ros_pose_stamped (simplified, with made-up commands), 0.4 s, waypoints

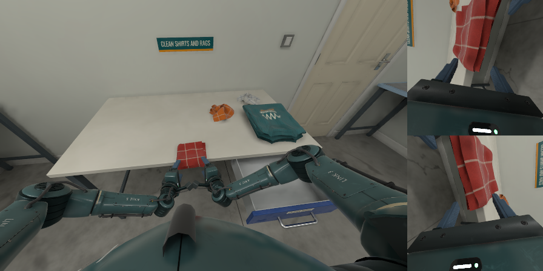R 510 -60 797, 92 22 -33, 34 -1 94, 76. L 505 66 795, 92 -21 -34, -35 -1 -94, 75. Base. Head -7 43. Camera 112 -10 1381, 73 -9 -68, -12 -99 0
right_pose: {position: {x: 0.5100, y: -0.0596, z: 0.7966}, orientation: {x: 0.533, y: 0.618, z: 0.467, w: 0.339}}
right_gripper: {position: 0.0755}
left_pose: {position: {x: 0.5052, y: 0.0656, z: 0.7951}, orientation: {x: -0.537, y: 0.618, z: -0.466, w: 0.337}}
left_gripper: {position: 0.0749}
base: {forward: 0.0000, left: 0.0000, turn_left: 0.000}
head: {pan: -0.120, tilt: 0.749}

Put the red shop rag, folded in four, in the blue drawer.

right_pose: {position: {x: 0.5427, y: -0.0549, z: 0.7975}, orientation: {x: 0.533, y: 0.619, z: 0.467, w: 0.339}}
left_pose: {position: {x: 0.5382, y: 0.0604, z: 0.7954}, orientation: {x: -0.536, y: 0.618, z: -0.466, w: 0.336}}
base: {forward: 0.0002, left: 0.0001, turn_left: 0.000}
head: {pan: -0.122, tilt: 0.750}
